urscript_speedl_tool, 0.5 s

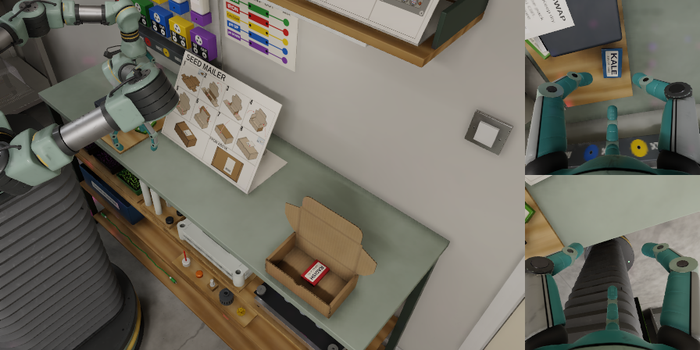R -362 939 1041, 1 100 -1, -1 -1 -100, 93, tips 0 -55 147, 47 27 147, -47 27 147. L -443 989 1444, 0 100 0, -90 0 43, 66, tips 0 41 146, 35 -20 147, -35 -20 147. Base. Camera 1106, 0 72 69, 100 0 0

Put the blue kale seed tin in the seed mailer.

speedl(in_tool([-0.057, -0.223, -0.008, 0.00, 0.00, 0.00]), a=5) # right
rq_move(87) # right
set_thumb([0.000, 0.000, 0.000]) # right
set_index([0.000, 0.000, 0.000]) # right
set_middle([0.000, 0.000, 0.000]) # right
speedl(in_tool([0.000, 0.003, 0.141, -0.01, 0.00, -0.03]), a=5) # left
rq_move(136) # left
set_thumb([0.000, 0.000, 0.000]) # left
set_index([0.000, 0.000, 0.000]) # left
set_middle([0.000, 0.000, 0.000]) # left
set_base([0.000, 0.000, 0.000])
